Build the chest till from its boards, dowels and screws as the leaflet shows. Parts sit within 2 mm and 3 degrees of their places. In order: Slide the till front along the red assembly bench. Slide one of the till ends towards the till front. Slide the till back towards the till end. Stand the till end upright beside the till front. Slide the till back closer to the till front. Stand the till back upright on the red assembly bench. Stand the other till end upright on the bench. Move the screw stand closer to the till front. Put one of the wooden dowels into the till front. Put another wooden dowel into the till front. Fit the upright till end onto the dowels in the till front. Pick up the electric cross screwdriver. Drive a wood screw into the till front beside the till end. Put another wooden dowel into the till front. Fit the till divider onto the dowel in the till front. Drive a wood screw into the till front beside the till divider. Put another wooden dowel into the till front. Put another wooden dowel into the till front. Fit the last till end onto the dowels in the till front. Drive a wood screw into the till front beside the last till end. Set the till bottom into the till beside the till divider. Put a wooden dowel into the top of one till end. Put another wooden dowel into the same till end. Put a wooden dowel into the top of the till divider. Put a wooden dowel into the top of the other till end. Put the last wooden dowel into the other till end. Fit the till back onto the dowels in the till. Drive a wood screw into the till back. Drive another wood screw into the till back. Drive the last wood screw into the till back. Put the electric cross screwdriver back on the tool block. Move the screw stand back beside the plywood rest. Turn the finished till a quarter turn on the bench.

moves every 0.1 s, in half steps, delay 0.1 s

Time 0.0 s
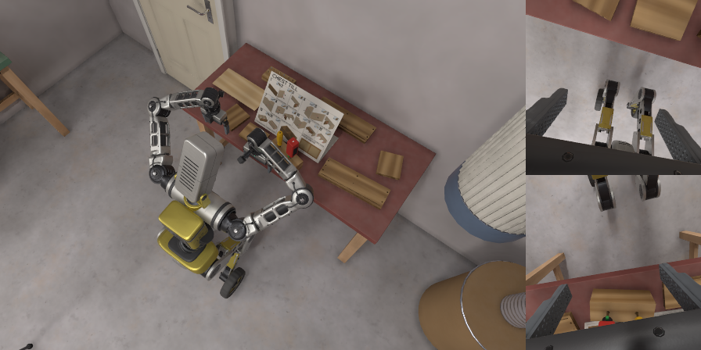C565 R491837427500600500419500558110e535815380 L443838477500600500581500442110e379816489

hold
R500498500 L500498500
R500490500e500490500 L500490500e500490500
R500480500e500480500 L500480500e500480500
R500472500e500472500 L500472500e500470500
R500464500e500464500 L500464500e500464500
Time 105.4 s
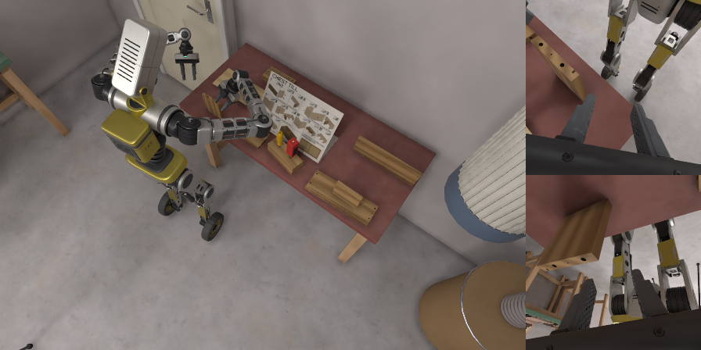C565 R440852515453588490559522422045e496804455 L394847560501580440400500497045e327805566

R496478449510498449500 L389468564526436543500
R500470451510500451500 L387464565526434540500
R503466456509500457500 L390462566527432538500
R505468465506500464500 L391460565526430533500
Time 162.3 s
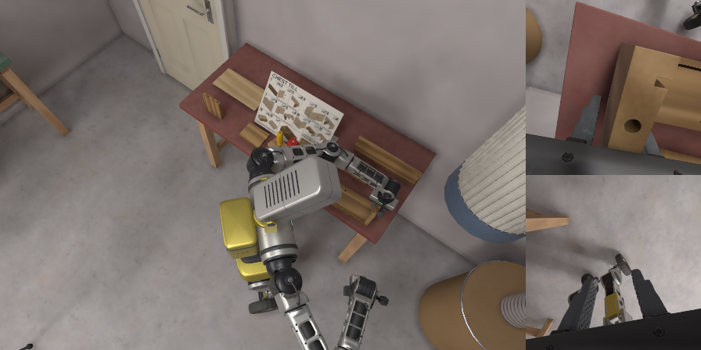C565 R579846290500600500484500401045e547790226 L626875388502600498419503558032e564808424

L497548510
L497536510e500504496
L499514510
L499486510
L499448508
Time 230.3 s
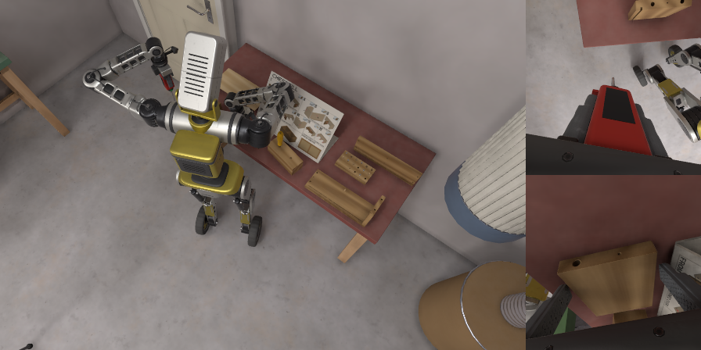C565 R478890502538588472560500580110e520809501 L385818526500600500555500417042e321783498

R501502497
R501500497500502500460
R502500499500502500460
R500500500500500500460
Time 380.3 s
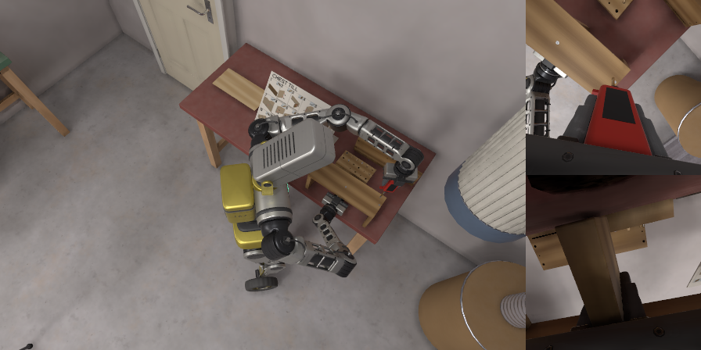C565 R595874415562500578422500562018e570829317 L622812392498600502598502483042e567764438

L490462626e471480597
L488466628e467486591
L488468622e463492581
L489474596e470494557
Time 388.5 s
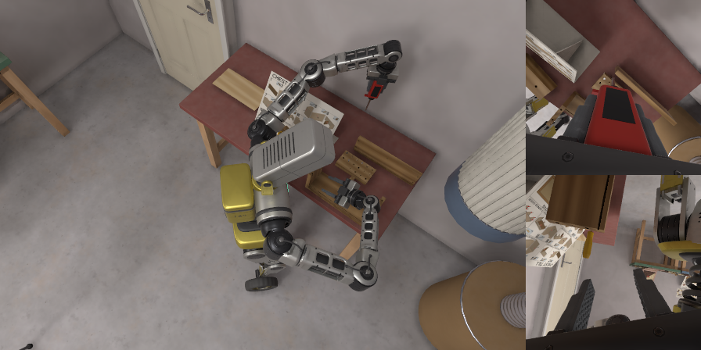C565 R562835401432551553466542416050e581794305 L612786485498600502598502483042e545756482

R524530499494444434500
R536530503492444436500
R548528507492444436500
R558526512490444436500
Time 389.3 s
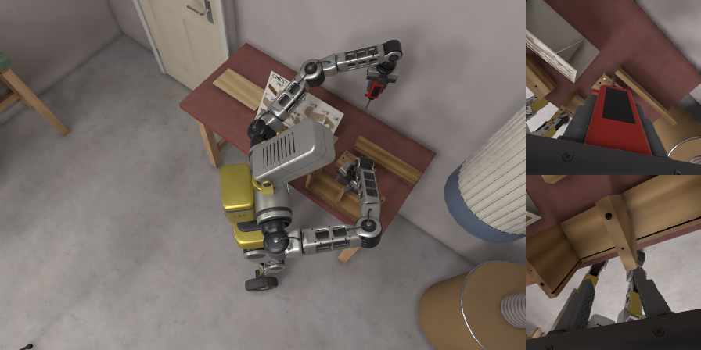C565 R583848406485599504569513428050e583777334 L612786485498600502598502483042e545756482

R527514517497486482500
hold
hold
R500500498
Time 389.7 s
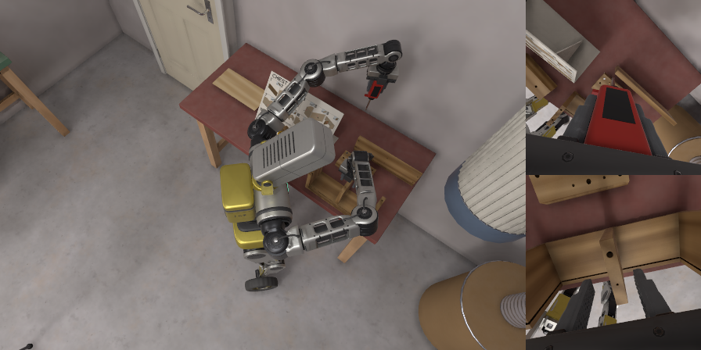C565 R590851410500600499578499438050e581776341 L612786485498600502598502483042e545756482

hold
hold
R500514500
R500530500
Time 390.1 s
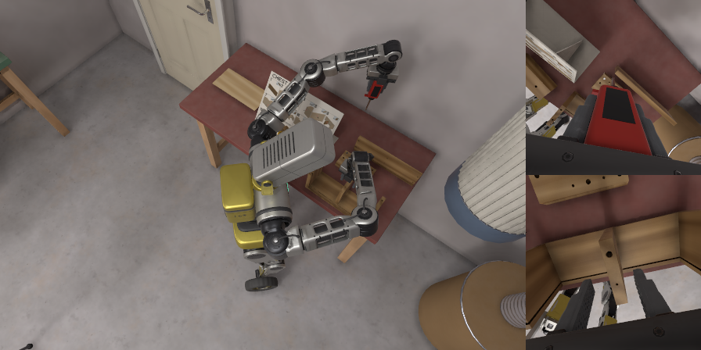C565 R590851410500600500578499437050e581776341 L612786485498600502598502483042e545756482

R498550498
R498564496500502500500
R500568496
R502562500
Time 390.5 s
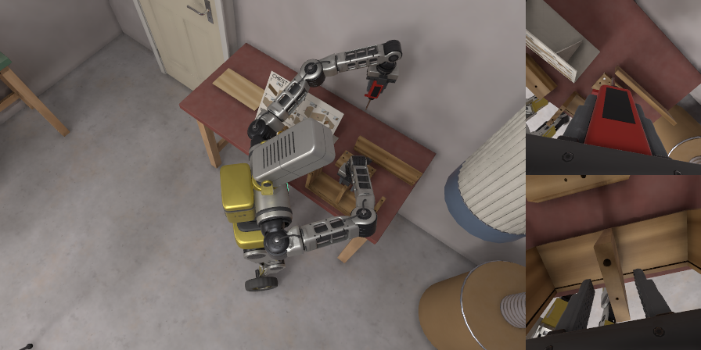C565 R590863409500600499577500437050e582784343 L612786485498600502598502483042e545756482

R502552500502500500500
R502540498
R500524498
R500512500500500500500
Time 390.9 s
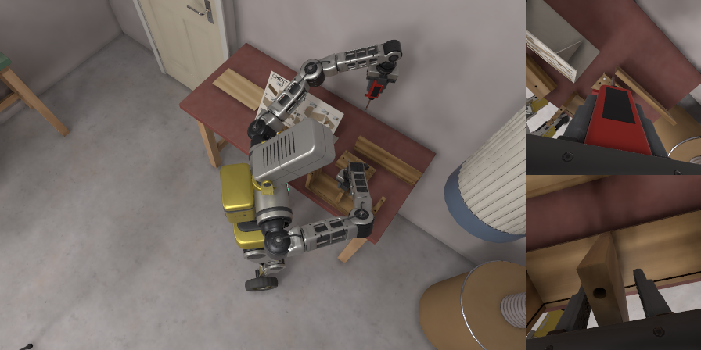C565 R591874409500600500577500437050e581790344 L612786485498600502598502483042e545756482

hold
hold
R498498500500500500460
R498498500500500500460
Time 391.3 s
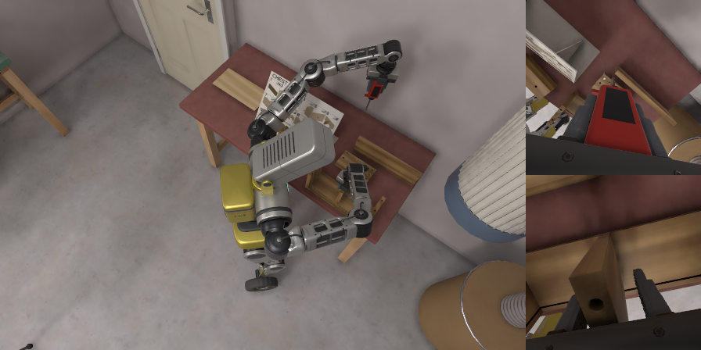C565 R591875409500600500577500437050e581791344 L612786485498600502598502483042e545756482

R500500500500500500462
hold
R502500500
R500492500 L500498500
R500482500
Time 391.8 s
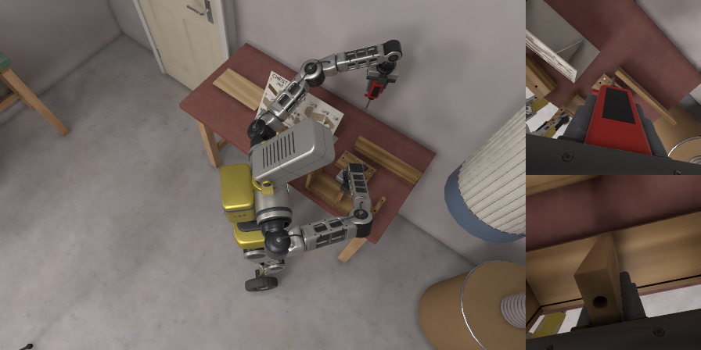C565 R590875409500600500578500437018e581790344 L612786485498600502598502483042e545756482

R500458502
R500436504
R500416502
R500416500
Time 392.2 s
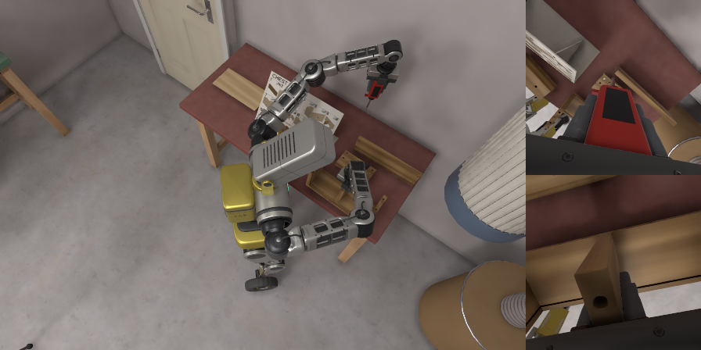C565 R590868409500600500577500437018e581786343 L612786485498600502598502483042e545756482

R498432500
R498454498
R500474498
R500486500
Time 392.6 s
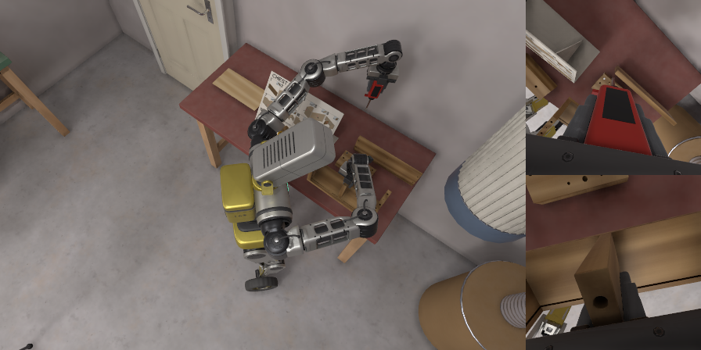C565 R590854409500600500577500437018e582778341 L612786485498600502598502483042e545756482

hold
hold
R498494500
R498494500500492500500
R498492498500478500500
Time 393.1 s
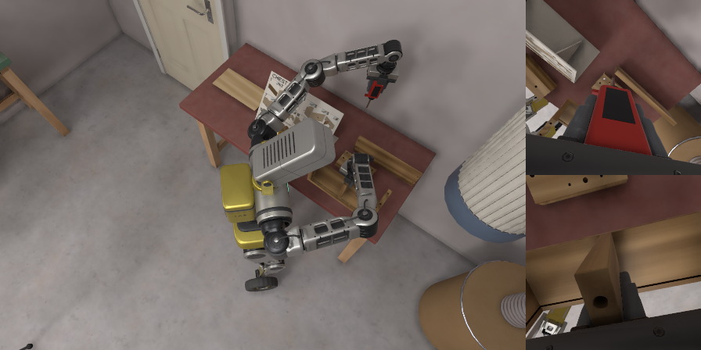C565 R590854409500600500578500437018e582778341 L612786485498600502598502483042e545756482

R498492498500458500500
R498492496500438500500
R496492496500426500500
R496492496500422498500
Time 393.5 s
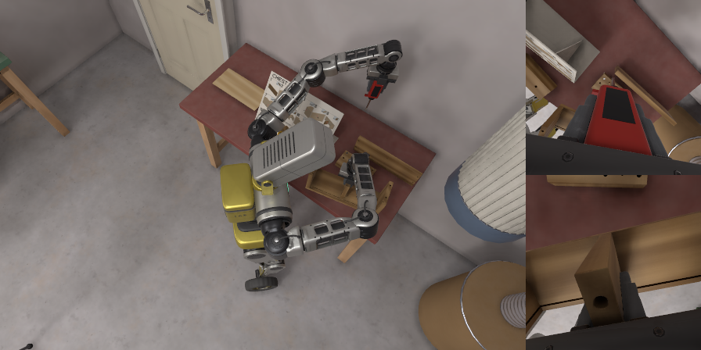C565 R590854409499600500596501472018e582780339 L612786485498600502598502483042e545756482

R496492496500422498500e500496496
R496492496500422500500e500496496
R498492496500422500500e502504498
R496492496500420500500e502504498
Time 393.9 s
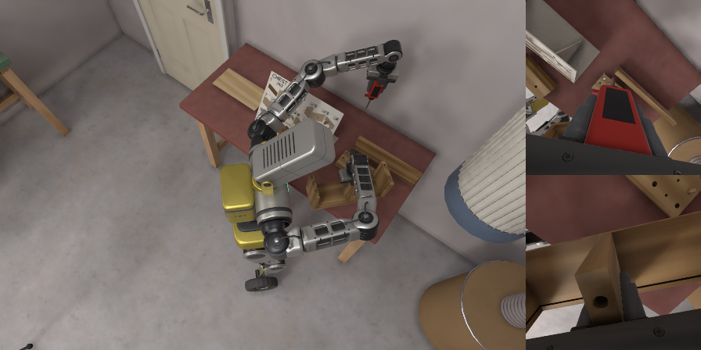C565 R590853408500600500596500527018e582780339 L612786485498600502598502483042e545756482

R496494496500420498500e500498496
R494494498500420498500
R496492498500420500500
R496490498500420500500
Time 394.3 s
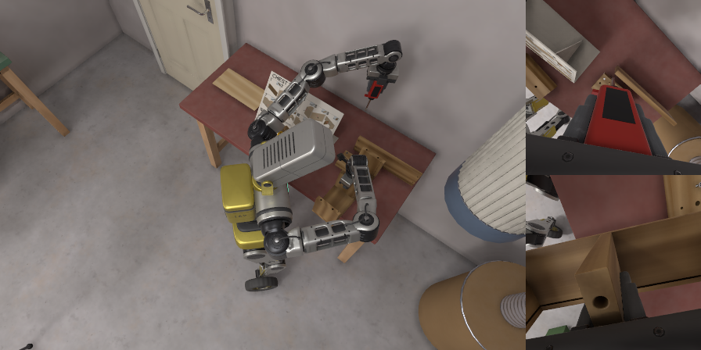C565 R589853407500600500554500584018e582781337 L612786485498600502598502483042e545756481

R496494496500420498500
R494494496500420498500
R496494496500420500500
R498494496500420500500
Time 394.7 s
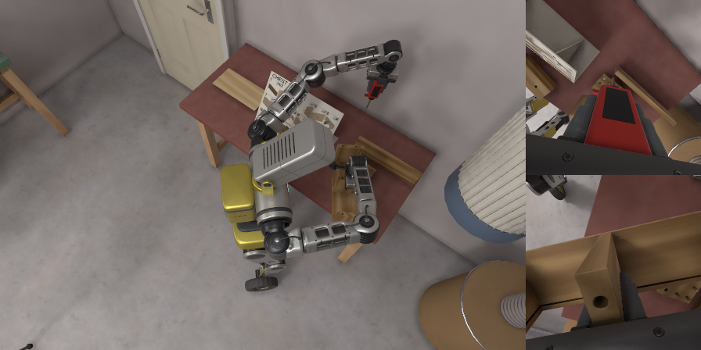C565 R588853407500600500493500600018e583783336 L612786485498600502598502483042e545756481

R498494496500420498500e500494496
R496492496500422498500
R496492498500434498500
R496492498500452500500
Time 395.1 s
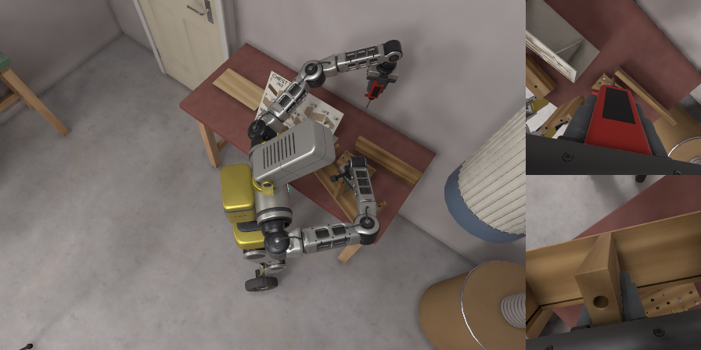C565 R588854406500600501436500576018e583783335 L612786485498600502598502483042e545757481

R498492498500472500500
hold
hold
R498494500500498500500
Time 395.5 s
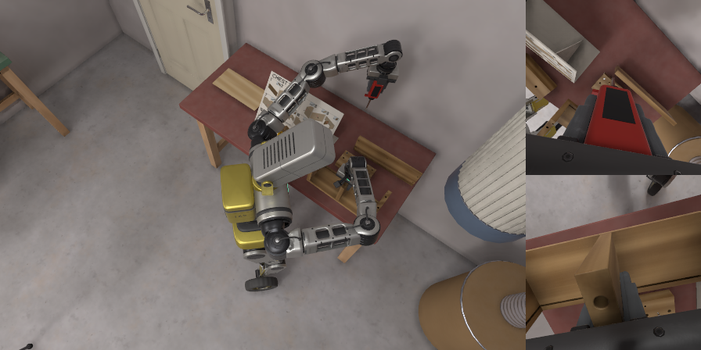C565 R588853406500600501423499564018e583783335 L612786485498600502598502483042e545756481

hold
hold
hold
R500504500
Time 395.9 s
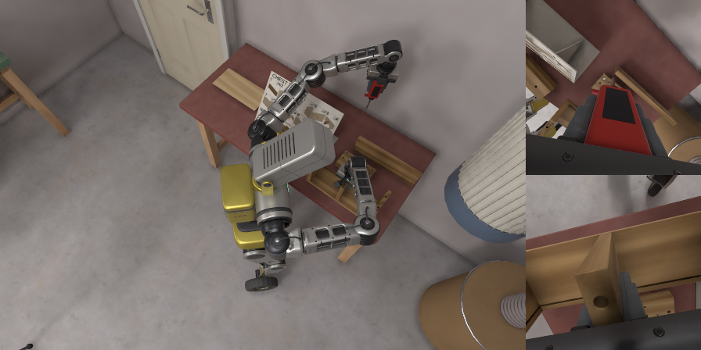C565 R588854406499600500422499563018e583783335 L612786485498600502598502483042e545756481

R500518500
R498534498500498498500
R498546500
R498554500
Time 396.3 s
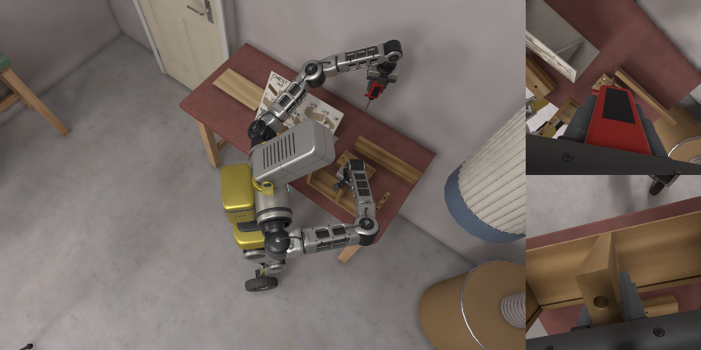C565 R588860406500600500422500562018e583786336 L612786485498600502598502483042e545756481

R500552502
R500542500
R500530500
R500516500
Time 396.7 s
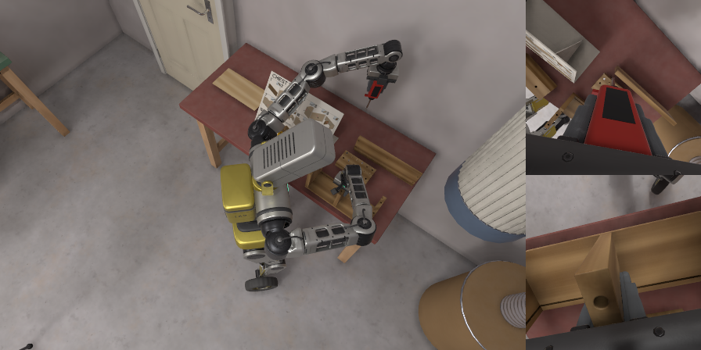C565 R588873406500600500422500562018e582793338 L612786485498600502598502483042e545756481

R500506500
hold
R500504498500500500532
hold
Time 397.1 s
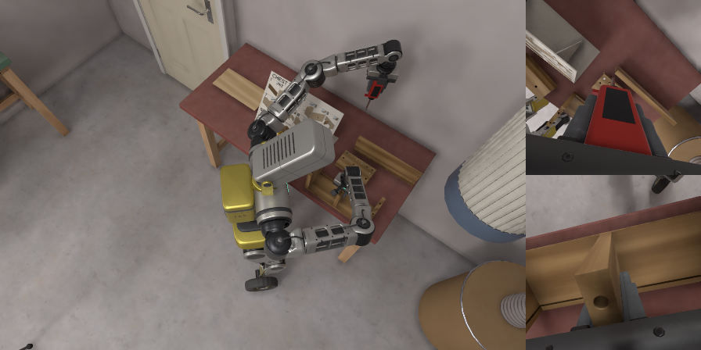C565 R588875406500600501422500562033e582795338 L612786485498600502598502483042e545756481

R498504498
hold
hold
hold
R500490500 L478500491
